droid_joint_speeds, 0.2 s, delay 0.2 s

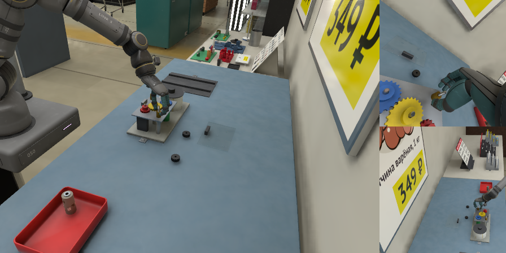R joints -32 21 6 103 -51 51 99, 482 201 106, 3 0 -100, 87 -50 3, 28, tips 12 19 104, 18 60 105, 3 60 105. Torso joints 532. Base. Camera 759 -486 528, -20 81 -55, 95 29 9

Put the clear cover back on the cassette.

[0.11, 0.51, 0.04, -0.69, -0.04, -0.25, -0.62, 0.68, 0.000, 0.000, 0.000, 0.000, 0.000, 0.000, 0.000, 0.000, 0.000, 0.000, 0.000, 0.000, 0.00]
